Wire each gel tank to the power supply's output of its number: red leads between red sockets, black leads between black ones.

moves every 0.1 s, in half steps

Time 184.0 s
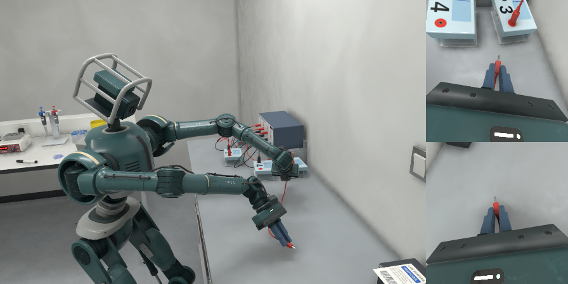C521 R548683486548572450426503433011e458617481 L568682604519571568596500473011e503616615

R487404492538536491500e486444467 L508374487500548500500e478418563
R486406485538536491500e482446464 L508372489500550500500e472424560
R487406481538534491500e478454463 L508374491500550500500e468436561
R488406479539534489500e478460465 L506374489500552500500e467446557
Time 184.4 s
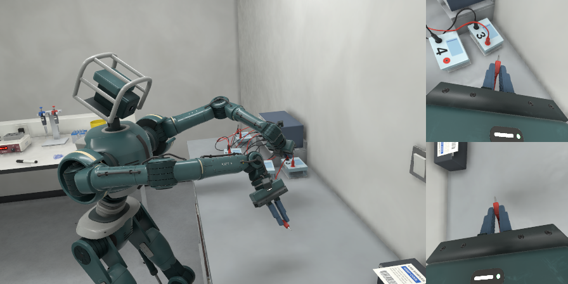C521 R544659483542583462411528463011e454606473 L570650601545571554577500436011e497599629

R488408477539534489500e477464469 L501378476500550500500e469454545
R488408477538534491500e479466474 L492388454500550500500e472460527
R490406478538536491500e479468480 L480428421502550500500e484472507
R490408478536536491500e481470484 L473474397500548498500e497486493
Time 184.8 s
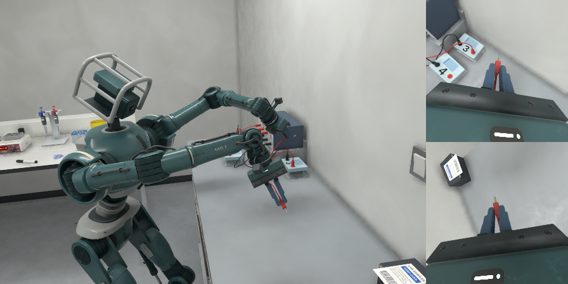C521 R542638479541588477409541498011e449598467 L568628591562571533546500411011e492590635

R492416480534532490500e482472486 L477524414500542500500e502504498
R493430482530526491500 L485552448500534500500
R496458491517514495500 L494542478500520500500
hold
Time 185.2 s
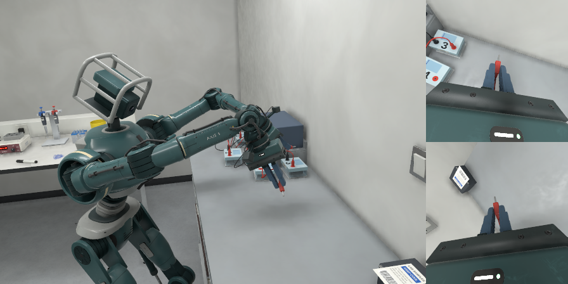C521 R540623475543590488414544524011e446593465 L564634578569571517523501403011e492592636

hold
hold
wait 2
L502500502
R502500502
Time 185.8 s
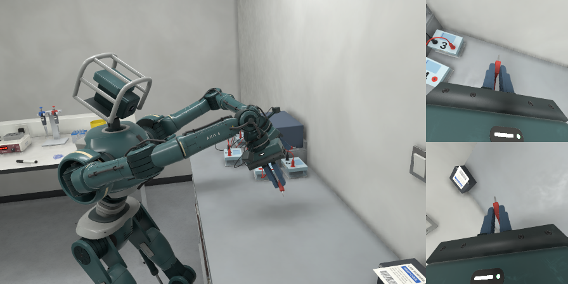C521 R540623475543590488414544524011e446593464 L564634578569571516522500402011e492593636

L502502502
R500500500
R500500498500502500500
hold
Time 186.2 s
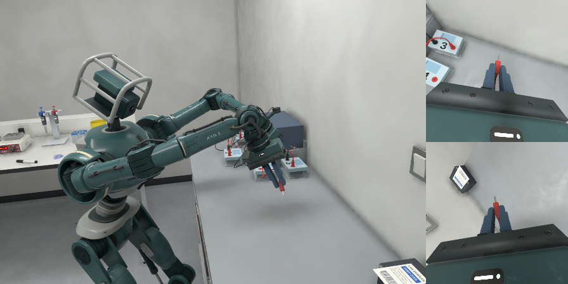C521 R540623475543590488414544525011e446593465 L565635578569571516522500402011e492593636

B499502504
B496509514
B492517526
B488524537
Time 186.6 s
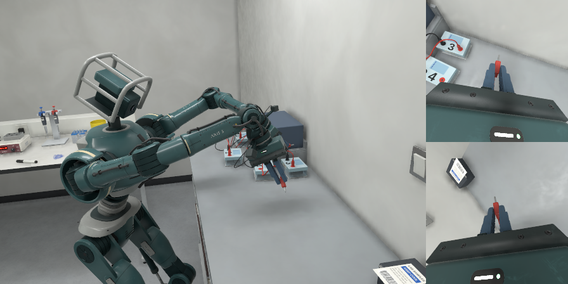C521 R543623485543590490413544522011e450593471 L563635589568571519526501404011e489593644

R499498506 B486527543
B487527543
B489523537
B492516527
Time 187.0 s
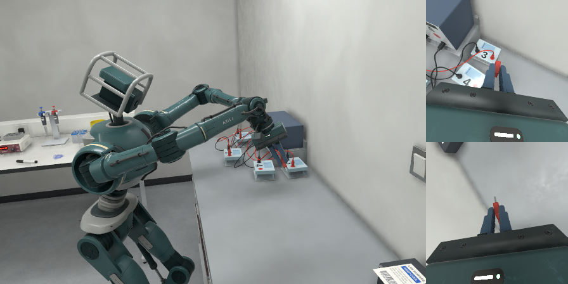C521 R550623519544590495411544510011e459593492 L557635624565571527538500408011e476593669

B496508514
B498505508
B498509514
L500500502 B496517527
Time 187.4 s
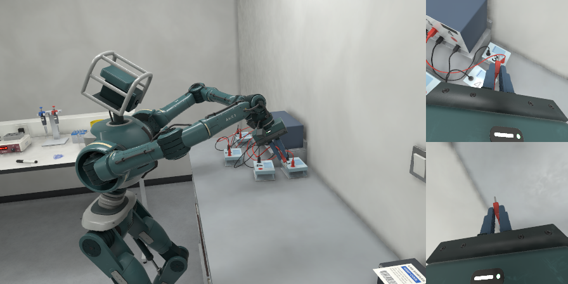C521 R552623528544590498411544507011e462593499 L554634634564571531542501409011e471593676

B493524538
B492528543
B492528542
B494524536
